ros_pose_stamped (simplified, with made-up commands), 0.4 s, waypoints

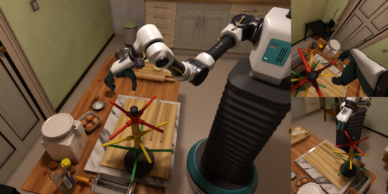R 595 -414 1237, 0 0 -100, 52 -86 0, 66, tips 15 6 124, 24 87 125, 6 88 125, -10 40 66, -21 39 60. Base. Camera 973 15 1712, -56 -47 -69, -62 78 -3
pose: {position: {x: 0.5951, y: -0.4137, z: 1.2371}, orientation: {x: 0.964, y: 0.267, z: 0.002, w: 0.000}}
gripper: {position: 0.0659}
thumb: {thumb_x: 0.0145, thumb_y: 0.0065, thumb_z: 0.1243}
index: {index_x: 0.0235, index_y: 0.0871, index_z: 0.1252}
middle: {middle_x: 0.0061, middle_y: 0.0875, middle_z: 0.1253}
ring: {ring_x: -0.0099, ring_y: 0.0399, ring_z: 0.0658}
little: {little_x: -0.0211, little_y: 0.0393, little_z: 0.0597}
base: {forward: 0.0000, left: 0.0000, turn_left: 0.000}

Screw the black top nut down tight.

pose: {position: {x: 0.5817, y: -0.4269, z: 1.2342}, orientation: {x: 0.961, y: 0.276, z: 0.018, w: 0.019}}
gripper: {position: 0.0960}
thumb: {thumb_x: 0.0155, thumb_y: -0.0125, thumb_z: 0.1233}
index: {index_x: 0.0235, index_y: 0.1031, index_z: 0.1252}
middle: {middle_x: 0.0061, middle_y: 0.1065, middle_z: 0.1253}
little: {little_x: -0.0217, little_y: 0.0392, little_z: 0.0592}
base: {forward: 0.0001, left: 0.0000, turn_left: 0.000}
